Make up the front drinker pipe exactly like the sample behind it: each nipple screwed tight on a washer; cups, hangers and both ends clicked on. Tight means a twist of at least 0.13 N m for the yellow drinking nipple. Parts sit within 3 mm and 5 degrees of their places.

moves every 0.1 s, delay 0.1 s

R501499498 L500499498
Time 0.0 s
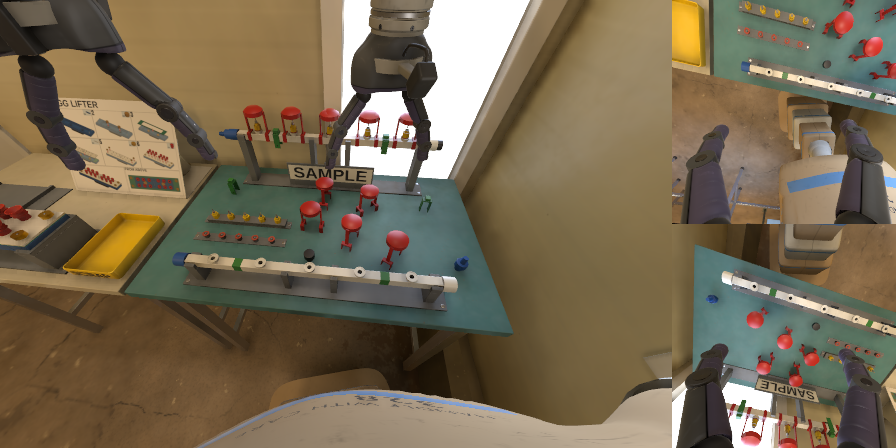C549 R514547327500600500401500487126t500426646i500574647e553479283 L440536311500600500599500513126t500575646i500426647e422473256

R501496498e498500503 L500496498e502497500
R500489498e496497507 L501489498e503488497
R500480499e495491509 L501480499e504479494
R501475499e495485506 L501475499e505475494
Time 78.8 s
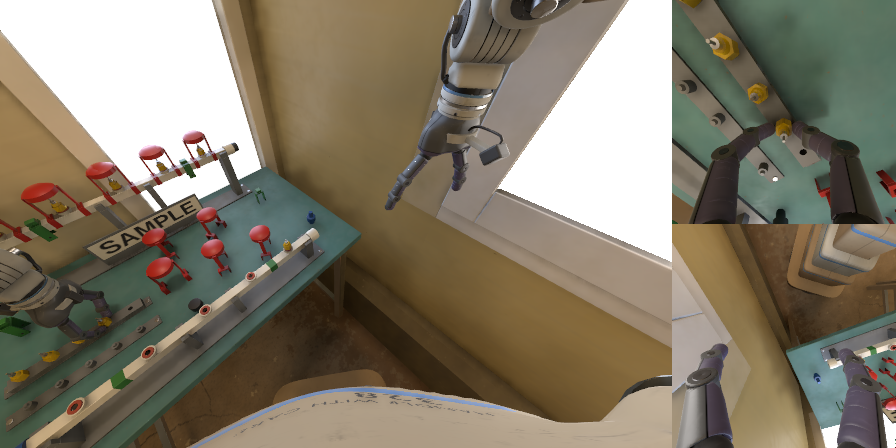C549 R540568329500600500406500465126t500426646i500574647e581487291 L359638297500600500474500597017t500517647i500483647e360538252

L501498499t500499499i500505500
Lt500495498i500504499
Lt500490495i500511495
Lt500486494i500516493
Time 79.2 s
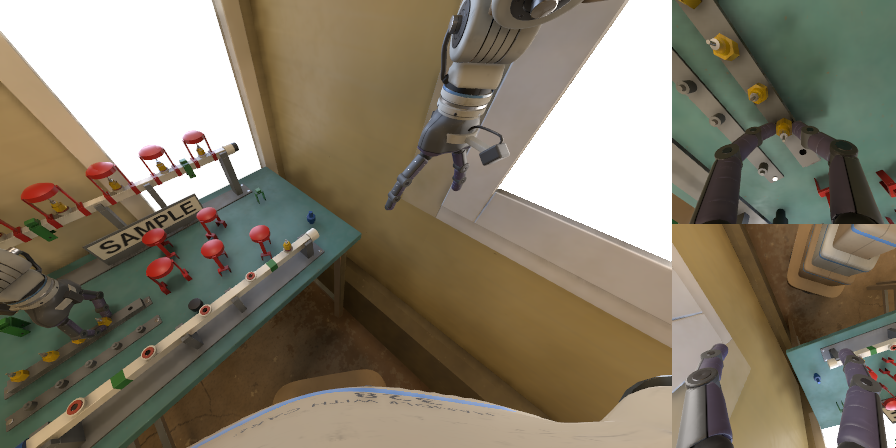C549 R540568329500600500406500465126t500426646i500574647e581486291 L359638297500600500474500597015t500516647i500485647e360538252

L501497499t500491497i500510496
L501489499t500494498i500508497
L503480500
L512475502500502500500
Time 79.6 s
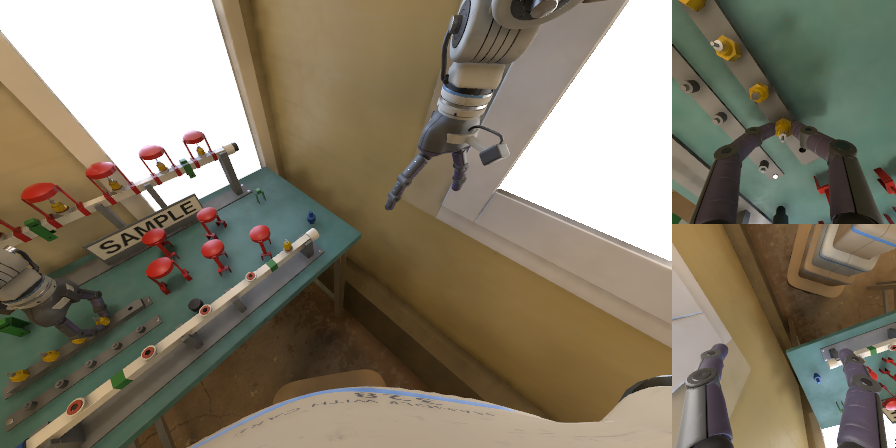C549 R540568329500600500406500465126t500426646i500574647e582486291 L359635297500600500474500597013t500515646i500484646e360536250

L523475505500505500500
L537477508500509500500i500510496
L548480511500512500500t500492497i500512495
L555480513500514500500t500491496i500513494
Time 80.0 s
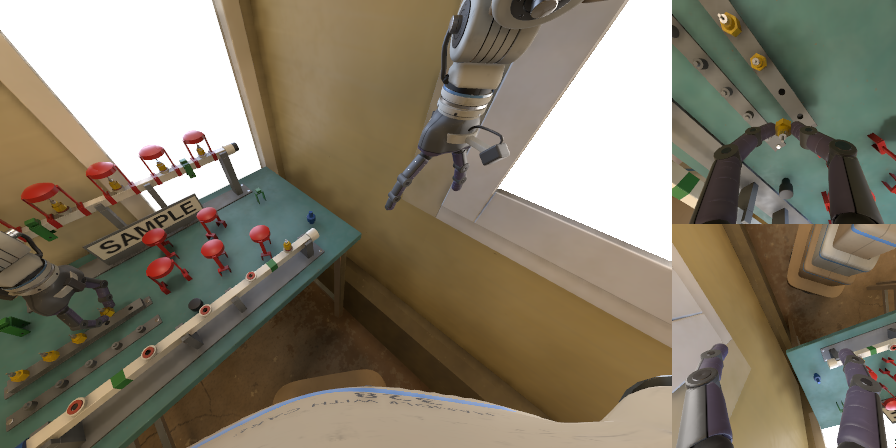C549 R540568329500600500406500465126t500426646i500574647e582487291 L369627300500600501483499599013t500515646i500485646e360534251

L556481513499515500500t500489496i500515494e516488530
L554482512499514500500t500488495i500517493e520485532
L556481513500514500500t500490496i500515494
L556482512500514499500t500494498i500509497
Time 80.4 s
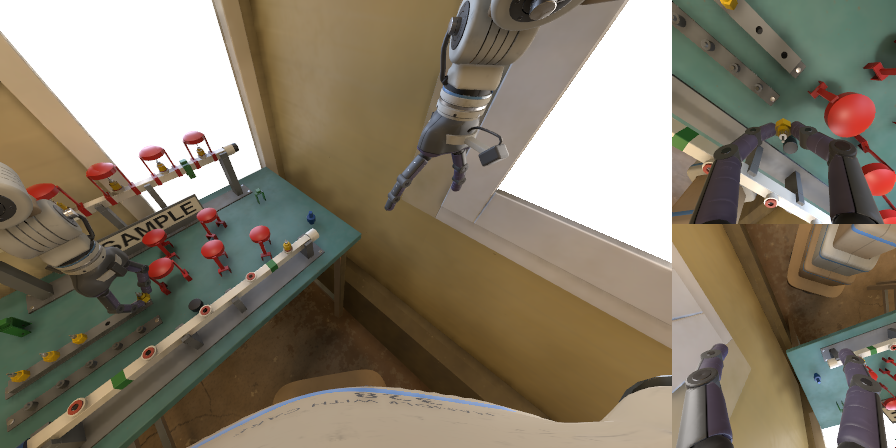C549 R540568329500600500406500465126t500426646i500574647e581487291 L395619306499600500506500600012t500514646i500485646e369527265

L555483513500514499500e531483533
L555485513500514499500i500508497e536482533
L555485513500514500500
L556485512500514500500
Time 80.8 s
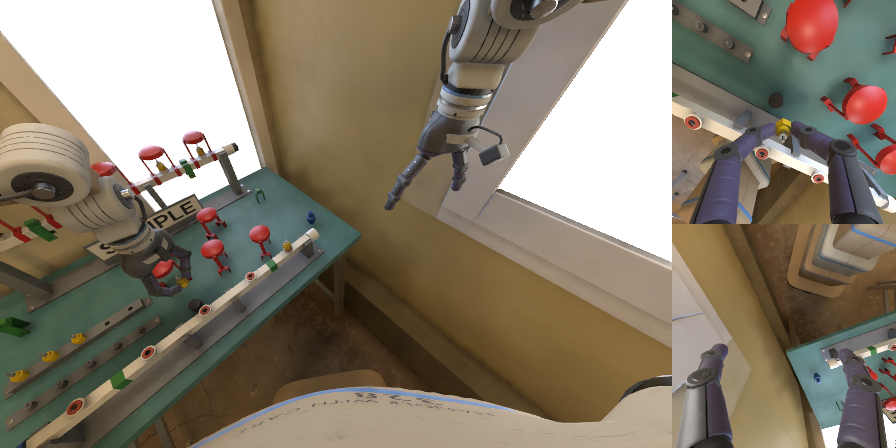C549 R540568329500600500406500465126t500426646i500574647e581486291 L418612311500600500526500596013t500515646i500484646e382520278

L556485513500514499500t500494498
L555487513500514499500i500509497
L551489511500513499500
L537499508500510500500
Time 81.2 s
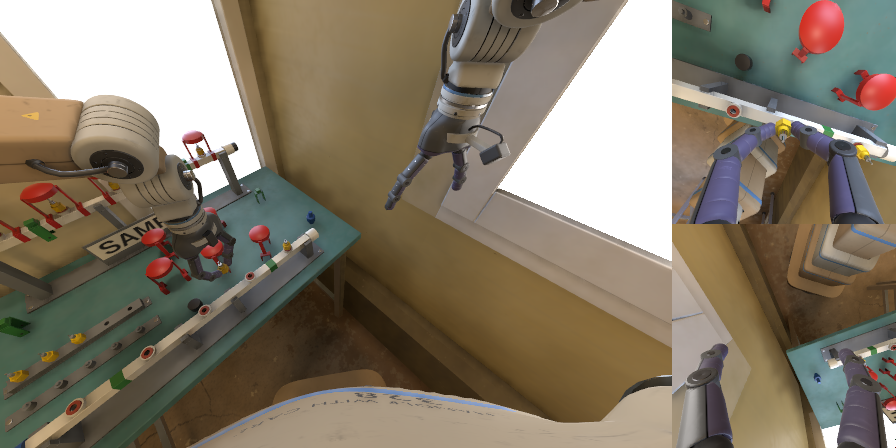C549 R540568329500600500406500465126t500426646i500574647e581486291 L440607316500600500545500589013t500515646i500484646e400517287

L522509504500506500500
L509511501
L502507499
L498502499
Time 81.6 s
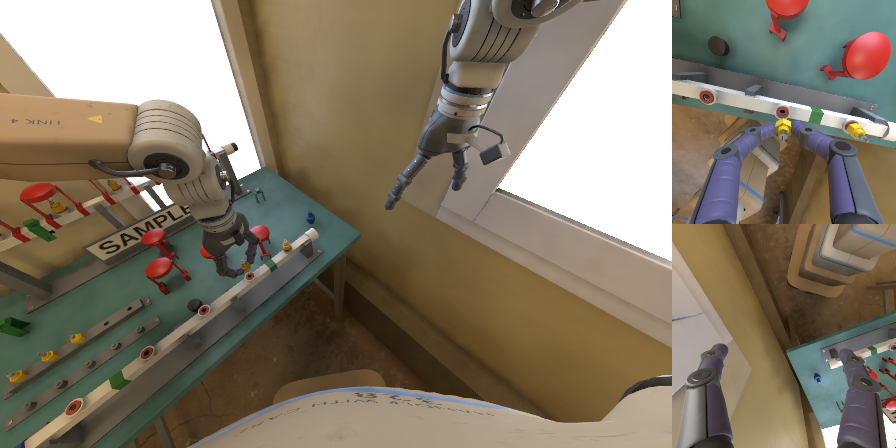C549 R540568329499600500406500465126t500426646i500574647e581486291 L446611318500600499550501587013t500515646i500484646e406520290

hold
hold
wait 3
L499499498
hold
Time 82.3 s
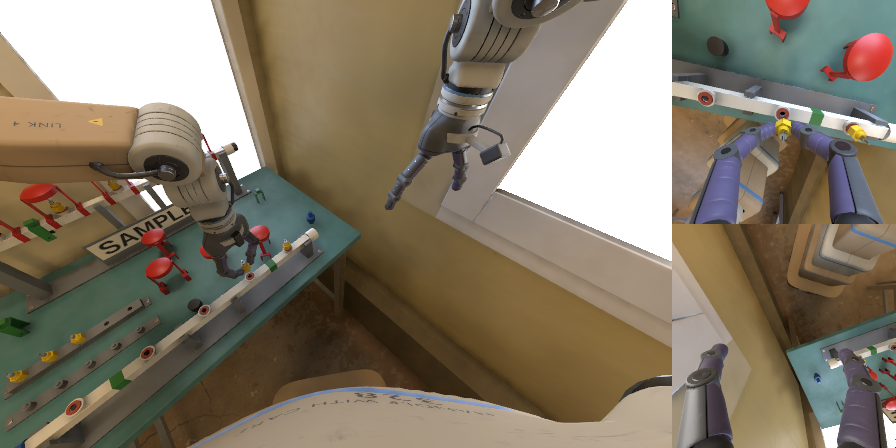C549 R540568329499600500406500465126t500426646i500574647e581486291 L446611318500600500550500587013t500515646i500484646e405520290

L499499498
hold
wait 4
L500500499
L500502499
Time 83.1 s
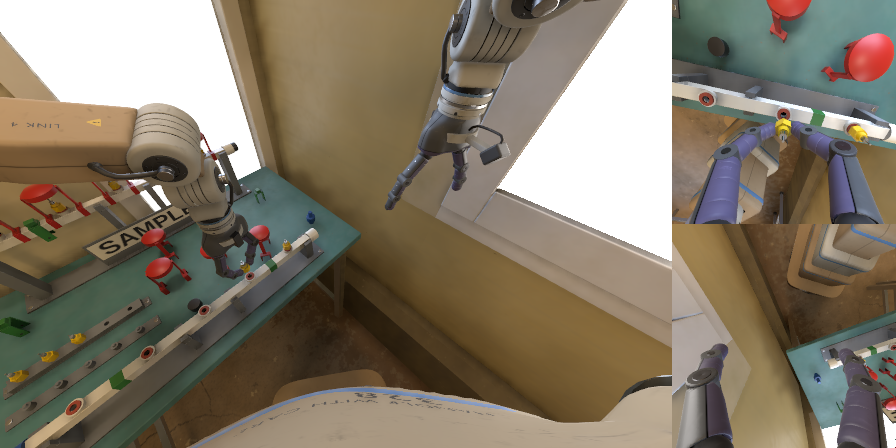C549 R540568329499600500406500465126t500426646i500574647e581486291 L446611318500600500550500587013t500515646i500484646e405520290

L499504499
L499505498
L500505498
L500505499
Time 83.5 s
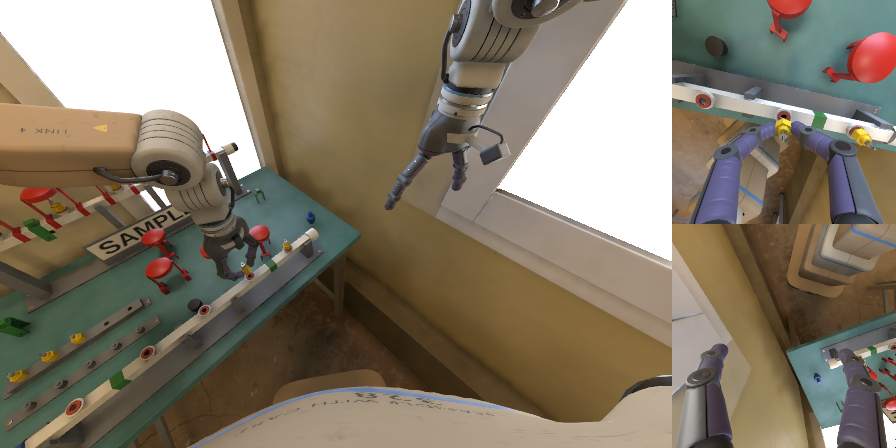C549 R540568329499600500406500465126t500426646i500574647e581486291 L445614317500600500550500587013t500515646i500484646e405521290

L500505499
L500504499
L500504499
L499504499
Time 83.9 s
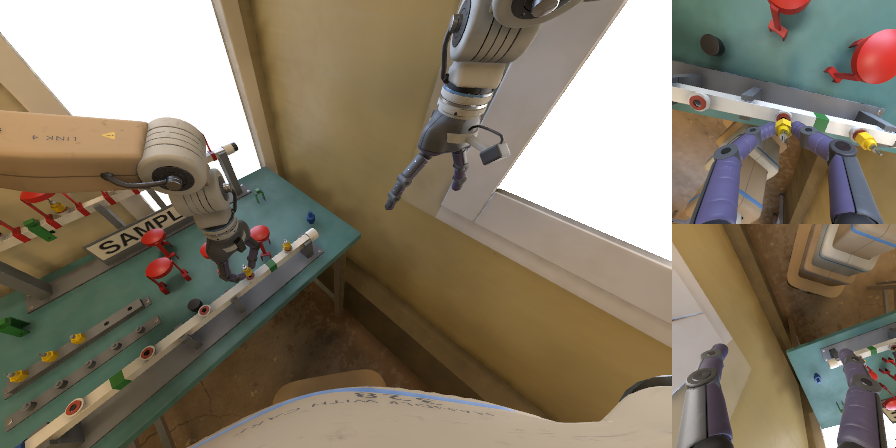C549 R540568329499600500406500465126t500426646i500574647e581486291 L446616318500600500550500587013t500515646i500484646e405523291

L499504499
L500504498
L500503498
L500502498
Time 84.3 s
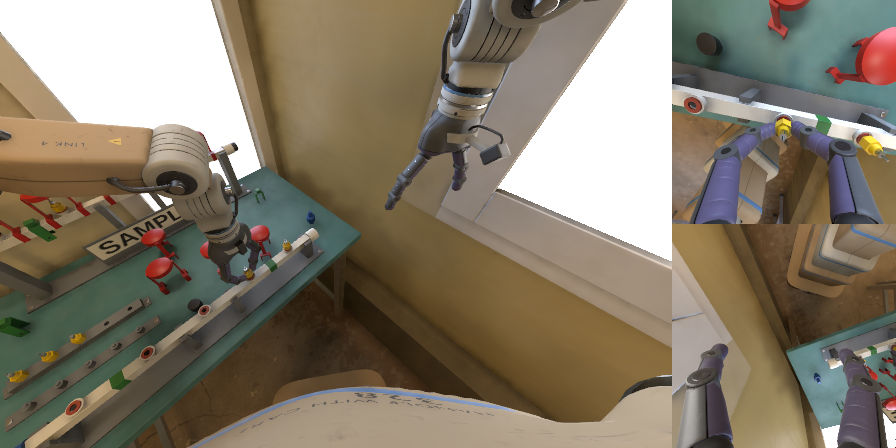C549 R540568329499600500406500465126t500426646i500574647e581486291 L445618318500600500550500587013t500515646i500484646e405525291

Li500510496
hold
Li500509497
L500499499500502500500
L500499499500520500500e503494500
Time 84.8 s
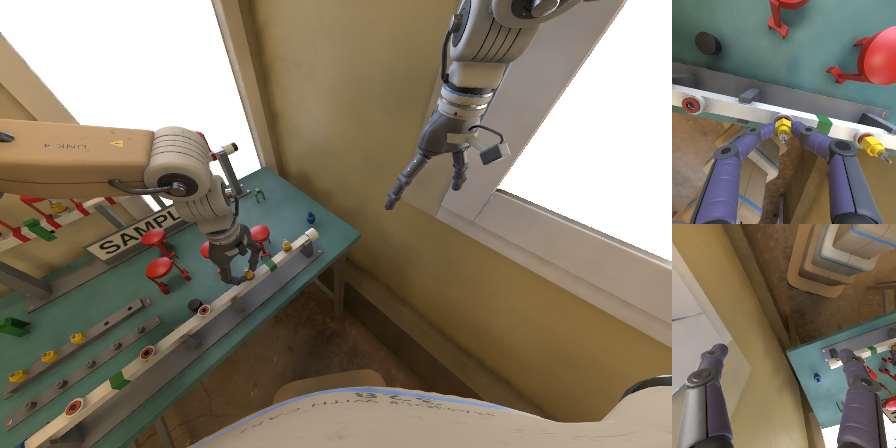C549 R540568329499600500406500465126t500426646i500574647e581486291 L445619318500600500551500586013t500515646i500485646e405525291

L500499499500542500500
L500499498501557500500
L500500498500561499500t500493498i500511496
L500499498500561500500t500492497i500513495
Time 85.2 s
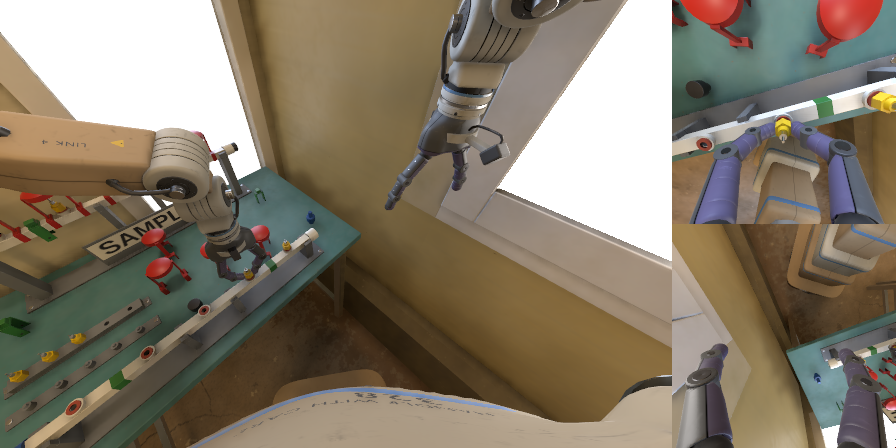C549 R540568329499600500406500465126t500426646i500574647e581486291 L445619317500600500591500542013t500515646i500485646e406522291

L500499498500560500500t500491496i500515494
L500499498500561500500t500489496i500517493e509487499
L500499498500560500500t500488495i500519492
L500499499500541500500i500520491
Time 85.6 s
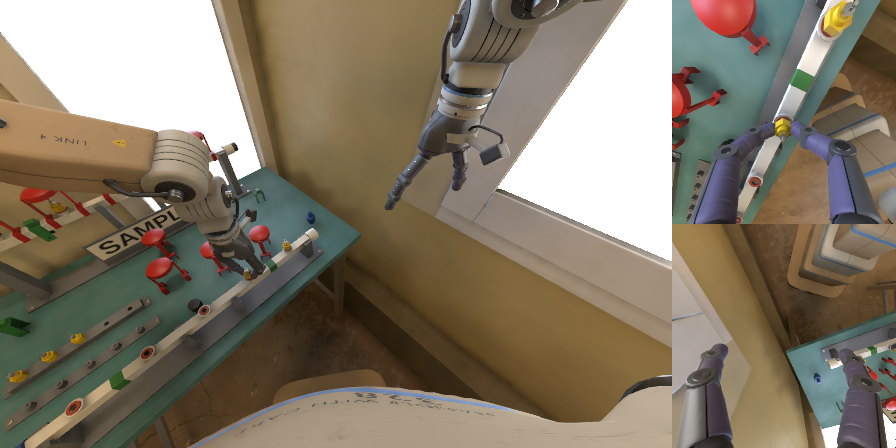C549 R540568329499600500406500465126t500426646i500574647e581486291 L446619317500600500586500449012t500514646i500485646e410516290

L500499499500518499500t500488495
L500499499500504499500t500489496i500517493
Lt500493498i500512496
Lt500495498i500509497
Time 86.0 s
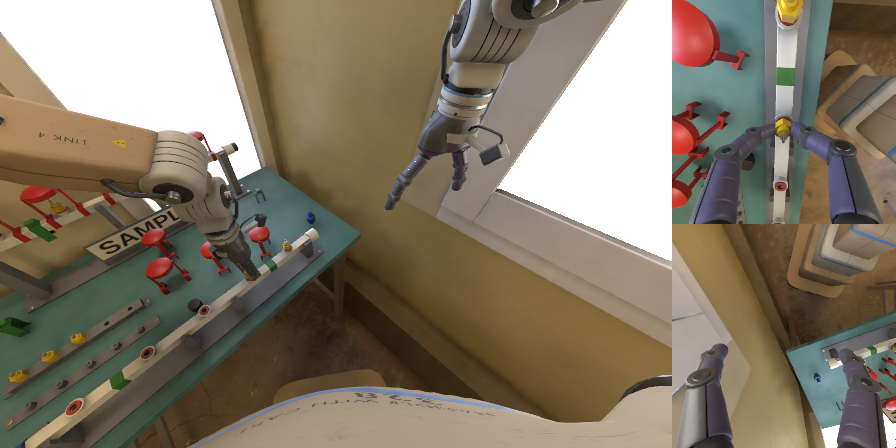C549 R540568329499600500406500465126t500426646i500574647e581486291 L446619317500600500577499436013t500515646i500485646e410515290

Lt500496498i500508497
Lt500498499i500503499
Lt500501500i500499500
Lt500502500i500498500
Lt500504500i500496500
Lt500508500i500493500
Lt500506500
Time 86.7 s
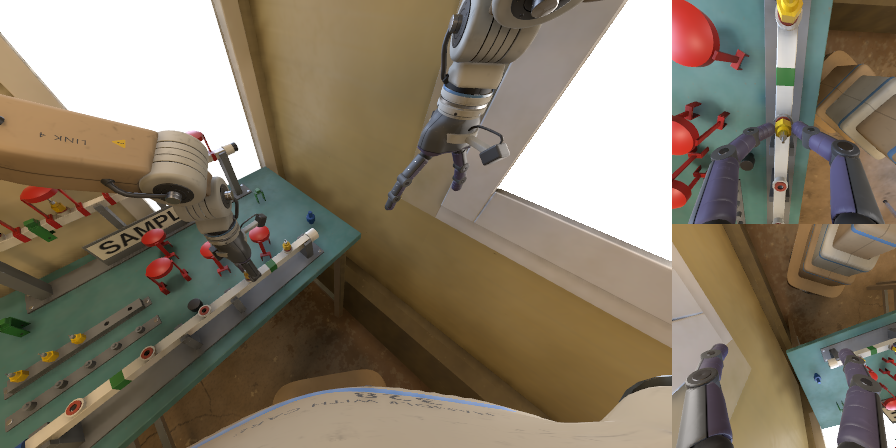C549 R540568329499600500406500465126t500426646i500574647e581486291 L446619317500600500577499436023t500520646i500480646e410515290

L500490499i500497501
L500478499
L499468498i500501500
L499463498
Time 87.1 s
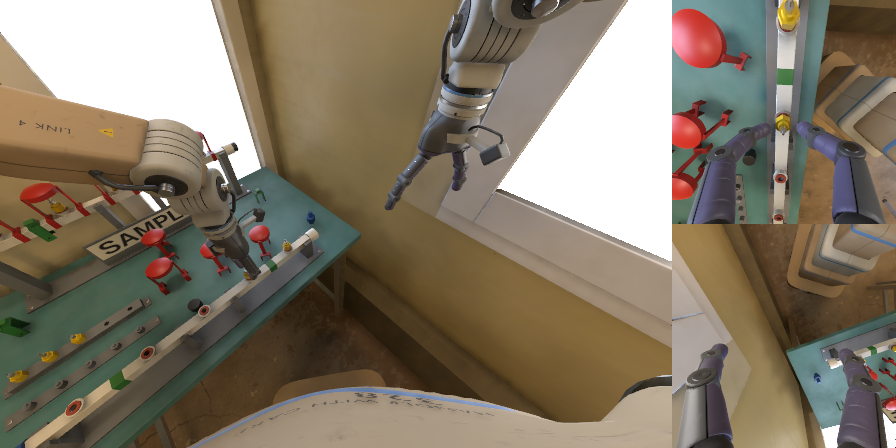C549 R540568329499600500406500465126t500426646i500574647e581486291 L446613317501600500577499436029t500523646i500477647e410513289

L500470498
L500482499
L500492499
hold
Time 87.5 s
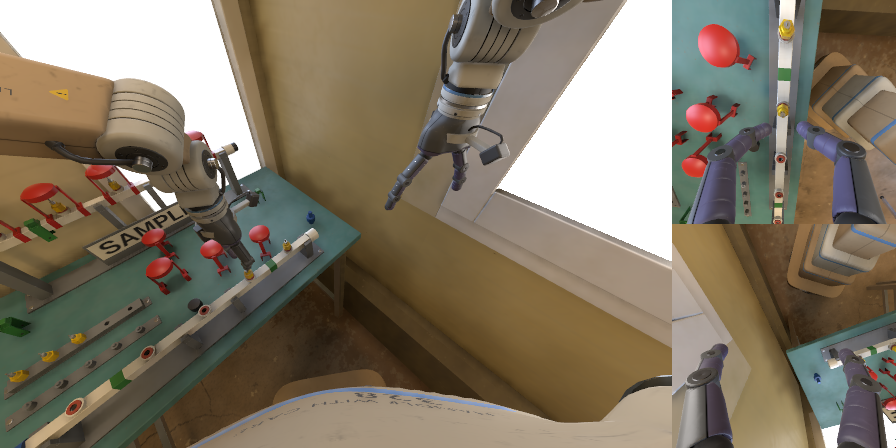C549 R540568329499600500406500465126t500426646i500574647e581486291 L446603317501600500577499436028t500523646i500478646e409505286

L500498499
hold
hold
B501501505
B502503517
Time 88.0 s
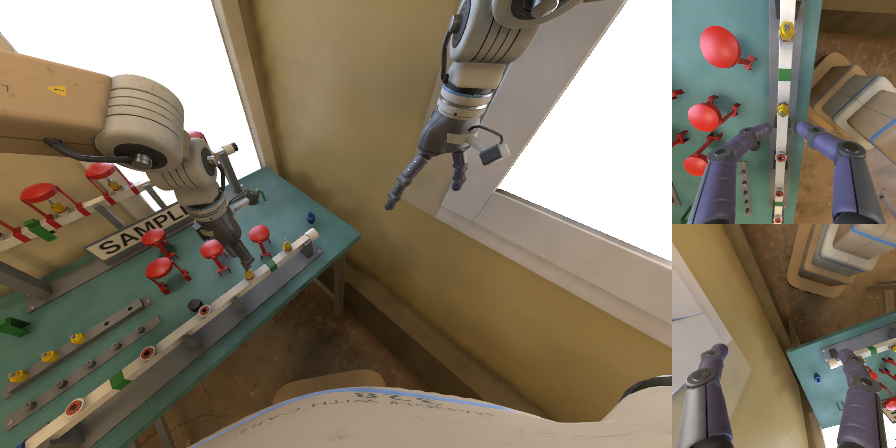C549 R540568329499600500406500465126t500426646i500574647e581486291 L446603317500600500577499436028t500523646i500478646e408505285

B504505533
B507507547
B509508559
B509510568
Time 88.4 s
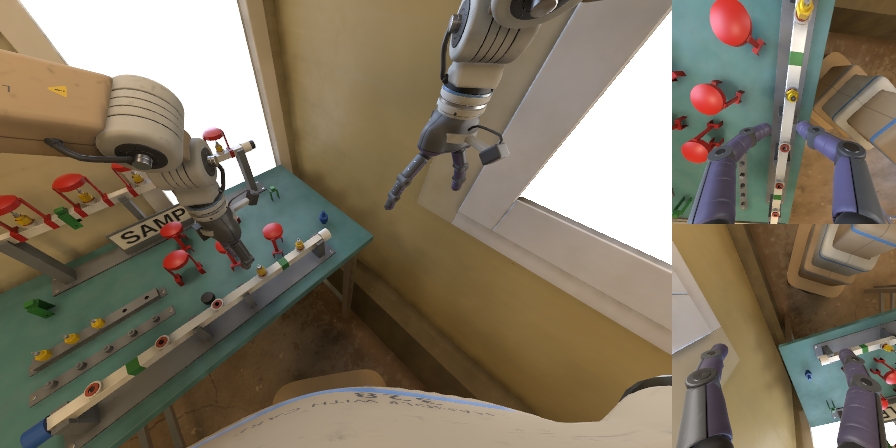C549 R539568329499600500406499465126t500426646i500574647e580486291 L445603318500600500577500436028t500523646i500478646e408505286

B509511573
B510512576
B510511574
B510511570
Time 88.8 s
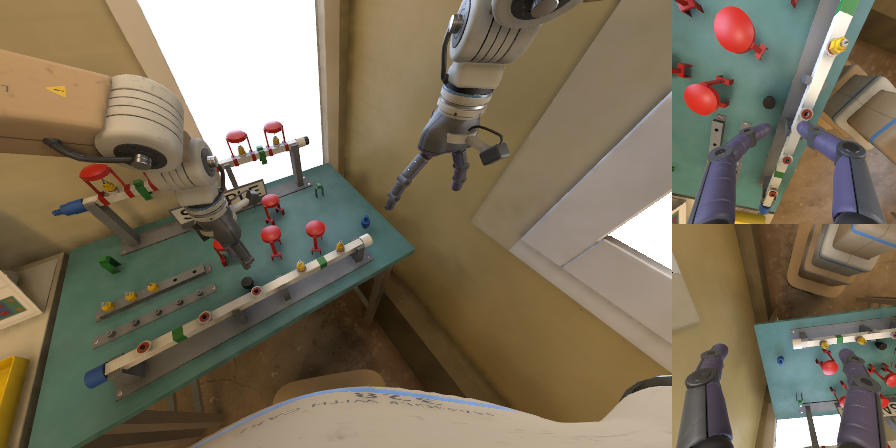C549 R540568329499600500406500465126t500426646i500574647e581486291 L446603317500600500577499436028t500523646i500478646e409505285

B509510564
B507508553
B505506540
B503503525
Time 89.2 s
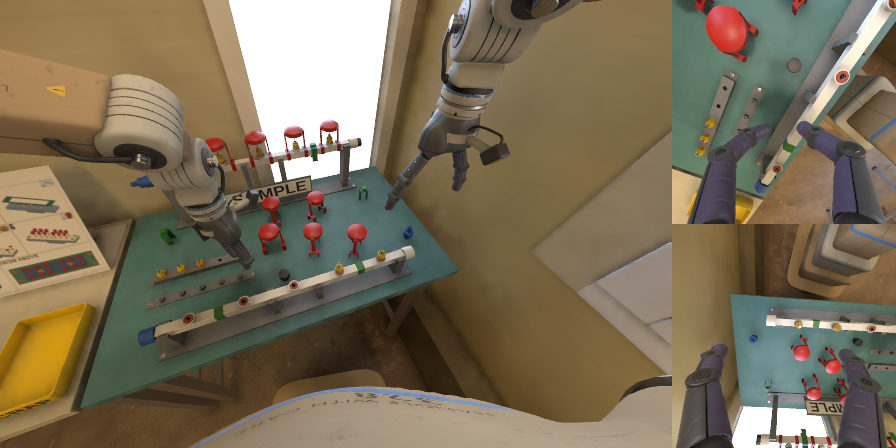C549 R540568329500600500406500465126t500426646i500574647e580486292 L446603317501600500577499436028t500523646i500478646e408505284

hold
L501499499500500501500
L501499499
hold
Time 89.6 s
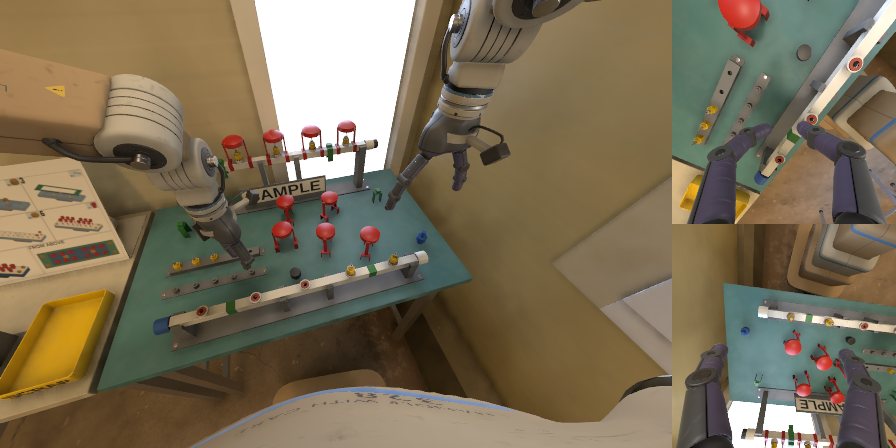C549 R540568329500600500406500465126t500426646i500574647e581486291 L446603317500600500577500436028t500523646i500478646e409505286

hold
hold
hold
R499499498500498500500t500501500i500499500 L499499499500498500500
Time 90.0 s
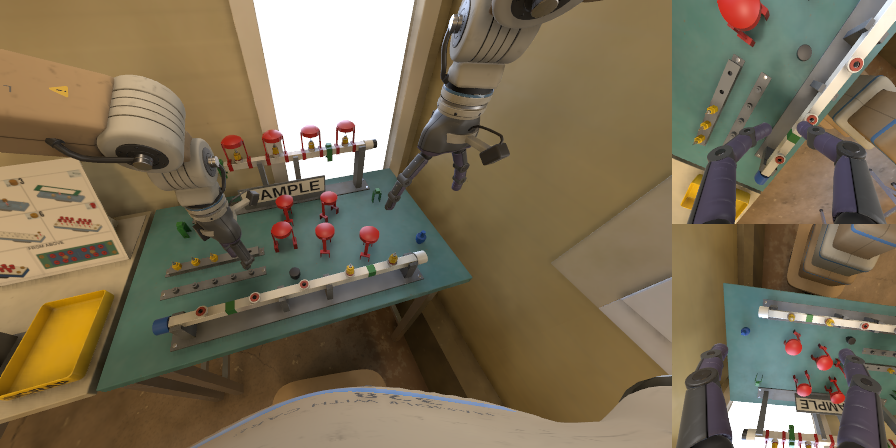C549 R540568329499600500406500465126t500426646i500574647e581486291 L446603317500600500577500436028t500523646i500478646e409505285

R496502497500491500500t500512500i500488500 L493501501500491500500
R492506496500481500500 L486503502500481500500
R487511495500468500500t500511499i500489499 L477506505500468500500
R484514494500458500500t500507499i500490499 L470508507501458500500
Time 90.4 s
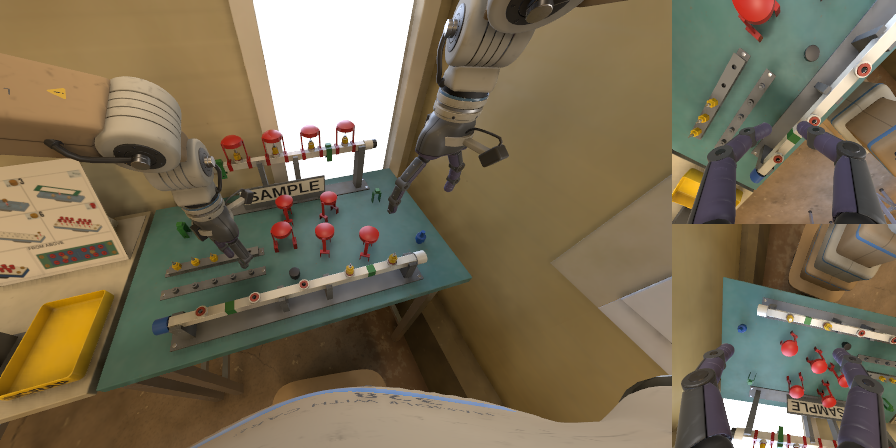C549 R538570328499600500412500453112t500435647i500564647e580487292 L443604318500600499585500447028t500523646i500478646e407506286

R481515493500453500500t500506500i500489500 L467510508501453500500
R480516492501451500500t500505500i500488500e482500503 L466510508500451500500
R481517492501450500500t500506500i500488500 L465510508500450501500
R482516492500451500500t500507500i500488500e484507508 L466510507500451501500
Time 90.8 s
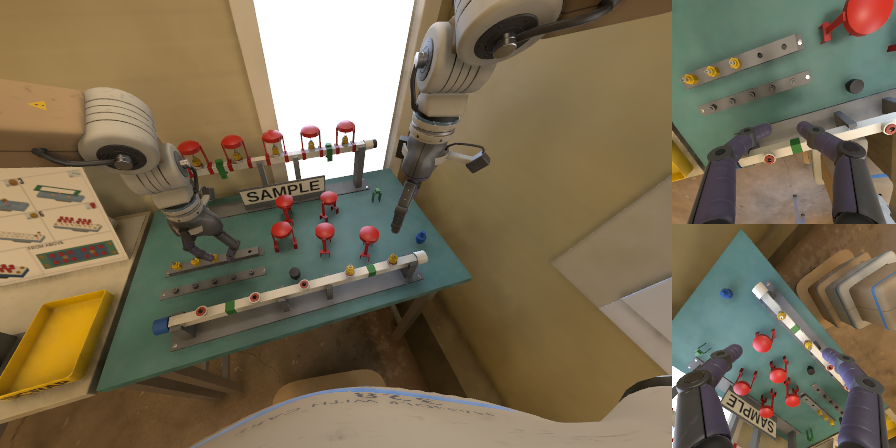C549 R530577326500600500467500406089t500444646i500550647e572487294 L428609323501600499598500519028t500523646i500478646e396514284

R482516493500451500500t500508500i500488500e485510510 L467510508500451501500
R481517493500449501500t500508500i500488500e482508508 L465510509500450501500
R481517493500450501500t500508500i500488500 L466510509501450501500
R482516492500450500500t500508500i500488500 L466510508501450500500
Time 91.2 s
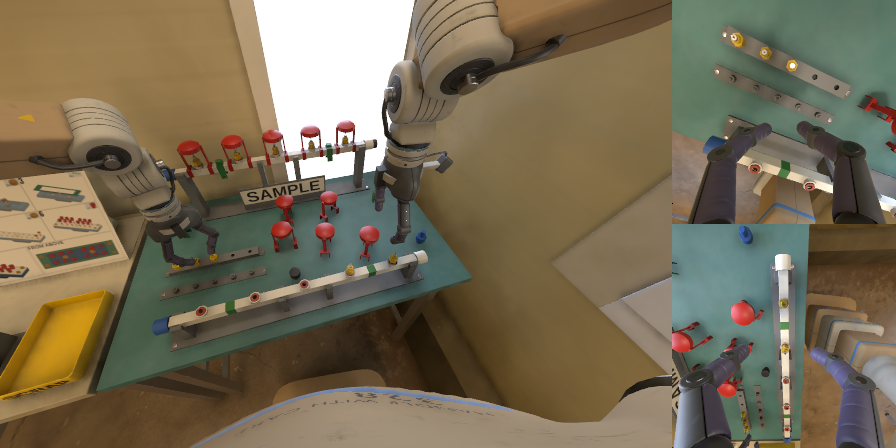C549 R523584324500600500529500404068t500453646i500537647e567490296 L415613326500600499569501573028t500523646i500478646e391519284

R482516492500450500500t500508500i500489500e481511507 L466509508501450500500
R482516493500450500500t500511500i500495500 L466509508500450501500
R482517494500451501500t500512500i500495500 L467509508500451501500
R483516493500452501500t500512500 L468509508500452501500
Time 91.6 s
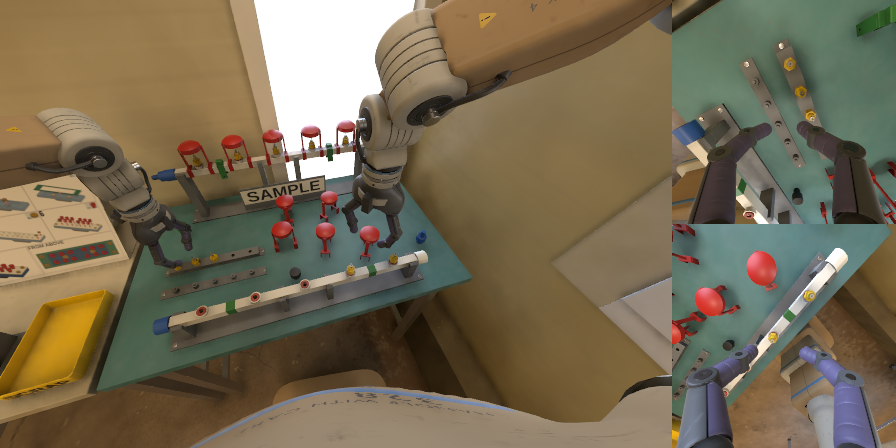C549 R515591321501600500585499447045t500463646i500525647e559493298 L401618330500600499503501600028t500523646i500478646e387526282

R486514493500458501500t500504499i500493498e484511505 L470509507500455501500
R489510495501468501500t500517494i500473489e488510504 L475509506501461501500
R494506497500479501500t500505499i500493498e492507503 L482511504501471501500
R498502498500489500500t500518494i500479491 L489513502501482501500
